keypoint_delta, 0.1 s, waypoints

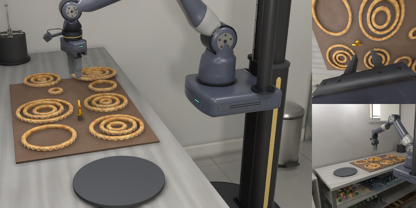R -287 545 1566, 0 100 0, -59 0 81, 42. Base. Camera 725, 0 39 92, 100 0 0

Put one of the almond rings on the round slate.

R460551478490501519504500483 B500499500
